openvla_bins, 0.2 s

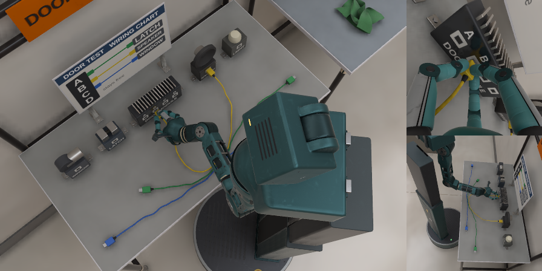R -163 -80 1492, -58 -54 60, 54 -82 -21, 9, tips 0 -18 151, 1 0 149, -16 9 151. Base. Camera 1445, -1 -33 -94

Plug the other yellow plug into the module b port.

128 128 128 128 128 128 22 128 131 125 124 126 124 132 126 123 128 128 128
